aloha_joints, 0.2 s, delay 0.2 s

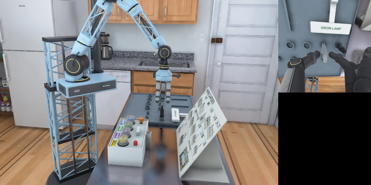R joints -47 25 -5 117 -3 38 86, 492 373 1042, 4 -5 -100, 75 -66 6, 27, tips 0 -26 176, 30 124 158, 0 24 178, -30 120 161. Torso joints 579. Camera 1557 -573 1538, -77 55 -31, 58 81 1
[-0.815, 0.439, -0.086, 2.035, -0.044, 0.670, 1.499, 0.18, 0.000, -0.026, 0.176, 0.030, 0.124, 0.158, 0.000, 0.024, 0.178, -0.030, 0.120, 0.161, 0.579]

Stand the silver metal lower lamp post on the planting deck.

[-0.816, 0.445, -0.086, 2.038, -0.045, 0.657, 1.500, 0.09, 0.000, -0.020, 0.176, 0.030, 0.124, 0.156, 0.000, 0.016, 0.178, -0.030, 0.125, 0.157, 0.579]
